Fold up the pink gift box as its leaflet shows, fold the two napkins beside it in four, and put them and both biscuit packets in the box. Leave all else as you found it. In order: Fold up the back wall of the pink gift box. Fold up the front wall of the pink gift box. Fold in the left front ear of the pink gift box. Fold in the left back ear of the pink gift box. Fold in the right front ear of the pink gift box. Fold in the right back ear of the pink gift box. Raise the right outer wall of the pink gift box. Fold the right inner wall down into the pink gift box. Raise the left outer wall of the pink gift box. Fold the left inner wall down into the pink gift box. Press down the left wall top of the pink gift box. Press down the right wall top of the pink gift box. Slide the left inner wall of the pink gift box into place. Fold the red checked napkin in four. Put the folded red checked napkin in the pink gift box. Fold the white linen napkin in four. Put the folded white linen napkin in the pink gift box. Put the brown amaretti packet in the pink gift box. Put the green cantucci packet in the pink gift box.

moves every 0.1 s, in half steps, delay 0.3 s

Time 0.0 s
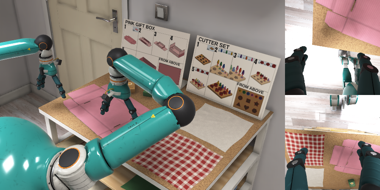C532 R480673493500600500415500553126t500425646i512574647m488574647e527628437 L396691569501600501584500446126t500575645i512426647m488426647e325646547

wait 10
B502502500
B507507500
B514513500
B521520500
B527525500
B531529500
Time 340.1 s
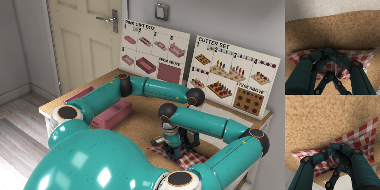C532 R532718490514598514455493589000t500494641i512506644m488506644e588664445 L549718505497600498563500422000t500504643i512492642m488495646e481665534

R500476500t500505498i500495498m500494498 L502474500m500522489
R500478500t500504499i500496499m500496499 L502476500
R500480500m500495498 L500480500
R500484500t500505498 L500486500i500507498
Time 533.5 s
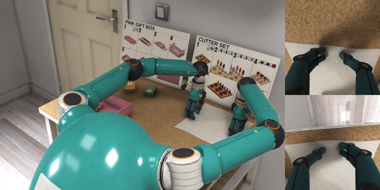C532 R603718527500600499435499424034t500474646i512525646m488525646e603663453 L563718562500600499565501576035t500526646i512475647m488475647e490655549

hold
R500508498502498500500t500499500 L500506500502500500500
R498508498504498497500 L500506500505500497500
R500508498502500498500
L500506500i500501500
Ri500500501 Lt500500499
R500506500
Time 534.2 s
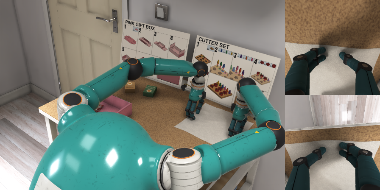C532 R603718527501600501435502424034t500474646i512525646m488525646e603663452 L563718562501600501565499576035t500527646i512475647m488475647e489654550

Rm500501501
Lm500499500
hold
Ri500501501m500502501
Rm500502500
hold
Rt500505500i500496500m500496500 Lt500497500i500504500m500503500
Rt500506500i500495500 Lt500496500i500505500m500504500
Rt500506500i500495500m500495500 Lt500496500
R502508502t500506500i500495500m500495500 Lt500496500i500505500m500504500
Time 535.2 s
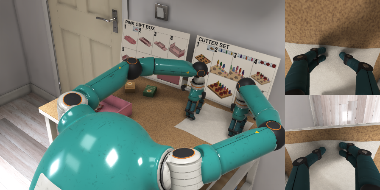C532 R603718527501600501435502424034t500473646i512525647m488525647e603663452 L563718562501600501565498576035t500527645i512475646m488475646e488654550

Rt500506500i500494500m500494500 Lt500496500i500505500m500504500
Rt500506500i500499500m500494500 L503508504t500496500i500501500m500504500
Rt500506500m500494500 L503508504t500496501m500504501
Rt500506500m500494500 Lt500496500m500504500
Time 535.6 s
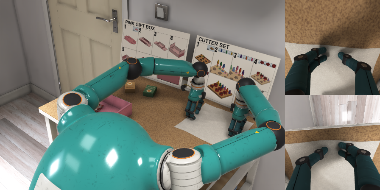C532 R603718527501600501435501424025t500480646i512523647m488522647e603663452 L563718562501600501565499576028t500522645i512476647m488479646e488654550

R502506502t500506500m500494500 Lt500495500i500501500m500505500
Rt500506500m500498500 Lt500495500m500506500
Rt500506500m500498499 L503506504t500495500m500503500
Rt500506500 Lt500495500m500501499
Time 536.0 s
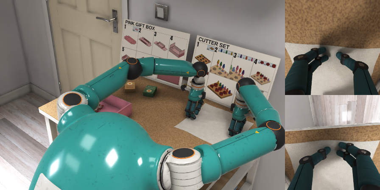C532 R603718527501600501435501424016t500488646i512523647m488517647e603663452 L563718562501600501565499576021t500517646i512476647m488483647e489654550

Rt500506500 Lt500495500m500501499
Rt500504498i500495499m500494499 Lt500495500
Rt500509495i500490497m500490497 L500506502t500495500m500501500
Rt500512493i500486496m500488496 Lt500495500
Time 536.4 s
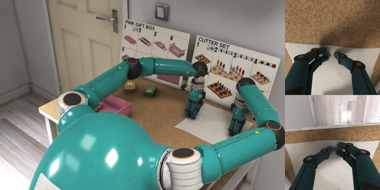C532 R603718527501600501435501424008t500494646i512523647m488517647e603663452 L563718562501600501565499576015t500511645i512477647m488483647e488654550

R502506502t500509495 Lt500495500
Lt500498499i500502499m500502499
R500500500t500496503i500500502m500498501 L500500500500500500500t500494497i500506499m500507498
Lt500490495i500510498m500511497
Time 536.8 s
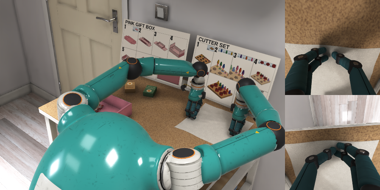C532 R603718527501600501435502424000t500502643i512516645m488510645e603663452 L563718562501600501565499576009t500505646i512476647m488482647e488654550

Ri500500502m500497501 Lt500490495i500510498m500510497
Ri500497501m500496500 Lt500493496i500508498m500507498
Ri500496501m500495500 Lt500494497m500507498
Rt500489500i500499500m500502499 L502500502
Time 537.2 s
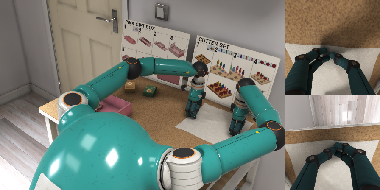C532 R603718527501600501435502424000t500500644i512513646m488510646e604663452 L563718562501600501565499576000t500499643i512481646m488488645e488654550

R503498504498500500500t500488501i500501500m500504500 L503498504498500500500t500501500i500503500m500504499
R505494503t500492500i500498499m500502499 L503496504t500512502i500500501m500499500
Rt500490500i500506500m500508500 L502496502t500521503i500496502m500494501
Lt500519503
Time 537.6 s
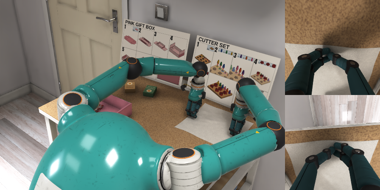C532 R603718527501600501435502424000t500497645i512511647m488508647e604662452 L563718562501600501565498576000t500496642i512487644m488490645e488654550

hold
Lm500497501
R500500502
Rt500495500i500505500m500505500 Lt500505500i500495500m500495500
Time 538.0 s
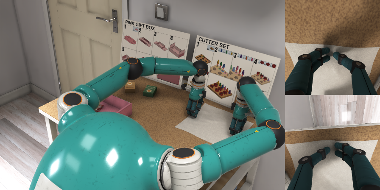C532 R604717527501600500435501424014t500484645i512515647m488515646e603662452 L563717563501600500565499576012t500513645i512485646m488486646e489654550

Lm500495500
hold
hold
Rt500496500i500504500m500504500 Lt500504500i500496500m500496500
